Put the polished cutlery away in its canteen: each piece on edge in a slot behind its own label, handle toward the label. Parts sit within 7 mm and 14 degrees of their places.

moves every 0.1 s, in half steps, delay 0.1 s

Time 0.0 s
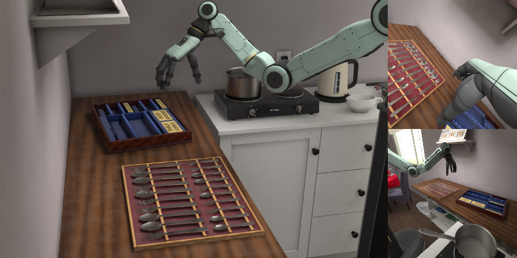C522 R490623661500600500414500448115t519487648i527625649m505626650r484626645e574611640

hold
Rm500498500
Ri497500500m500477498r500488501
Ri495500500m501448482r500451492
Ri493500499m502435455r502430465
Rm502453449r503439438
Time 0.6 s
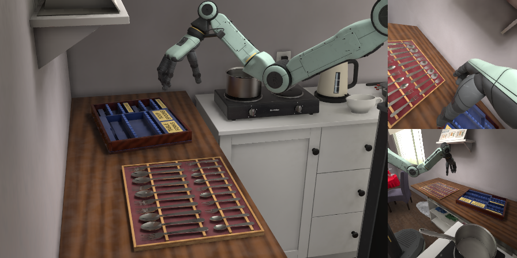C522 R490623661500600500414500448092t519487648i522623649m506573631r483577636e574611640

Rm502479463r504471444
Rm501495485
Rm501498492
Ri500501500m500500495
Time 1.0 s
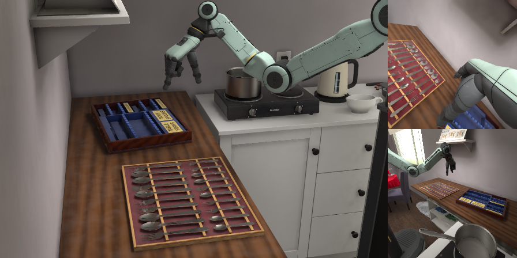C522 R490623661500600500414500448080t520487647i520621650m508552594r487548581e574611640

R507506493506510501500t500503501i500497500m500500496
R519516484514526503500t500507501i500494500
R529526471516532505500t500510501i500491500
R546536456518524504500t500511500i500490500
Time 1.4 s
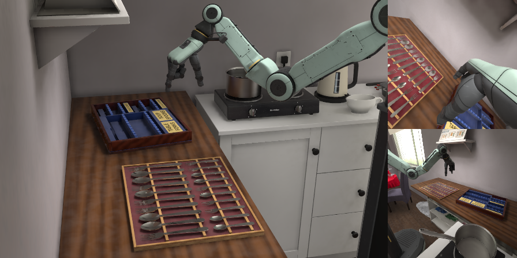C522 R494627658498600508407502462070t520494649i520614650m508552590r487548580e579621634

R559548440518516502500t500510500i500490500
R564554432516510501500t500510500i500489498
R563552424516504501500t500510500i500489492
R559550416518500500500t500510496i501490487
